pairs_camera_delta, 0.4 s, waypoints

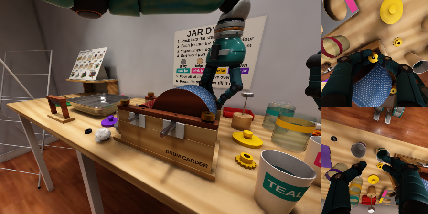R 224 -3 118, -4 95 31, -98 -10 20, 36, tips 0 -27 145, 12 26 146, -12 26 147. L 157 -23 323, 0 94 35, 49 31 -81, 11, tips 0 14 144, 12 -14 146, -12 -15 146. Base. Head 30 17. Camera 1082, 0 -96 -30

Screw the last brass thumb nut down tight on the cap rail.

R: position x=+0 y=+0 z=+0 rotation rx=-0.3 ry=-0.4 rz=+0.3 grip=-1 thumb thumb_x=+0 thumb_y=+1 thumb_z=-1 index index_x=+0 index_y=+0 index_z=+0 middle middle_x=+0 middle_y=+0 middle_z=+0 | L: position x=-2 y=-2 z=-1 rotation rx=+0.1 ry=+17.4 rz=+4.9 grip=-11 thumb thumb_x=+0 thumb_y=-33 thumb_z=-21 index index_x=+0 index_y=+28 index_z=-14 middle middle_x=+0 middle_y=+30 middle_z=-15 | base forward=-1 left=-1 turn_left=+0.0 | head pan=-0.3 tilt=+0.0
